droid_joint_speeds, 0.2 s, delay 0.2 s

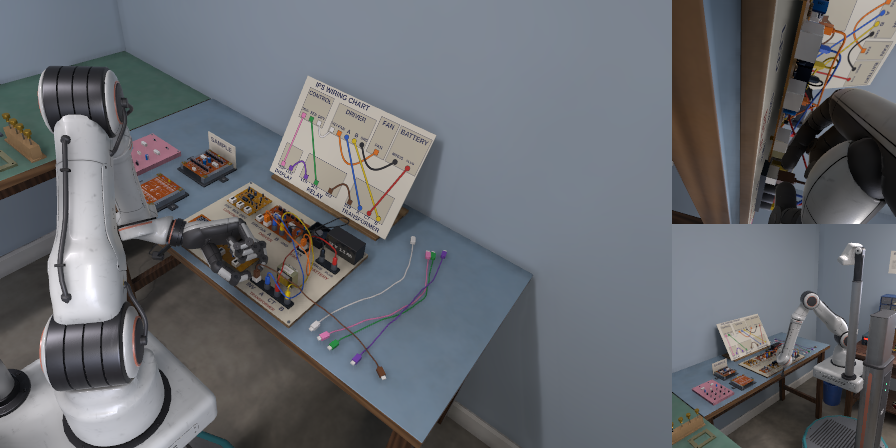R joints -51 37 126 -104 94 63, 459 85 857, 3 -92 -39, 100 -1 9, 5, tips 20 48 153, 25 87 157, 9 63 92, -14 59 82, -31 58 74. Torso joints 502. Base. Camera -66 -474 1719, 62 42 -66, 63 -77 11

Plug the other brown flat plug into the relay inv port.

[-0.10, -0.24, -0.07, 0.07, 0.16, -0.36, 0.95, 0.005, 0.000, 0.000, 0.000, 0.000, 0.000, 0.000, 0.000, 0.016, 0.002, -0.003, 0.005, 0.000, 0.000, 0.000, 0.000, 0.000, 0.000, 0.00]
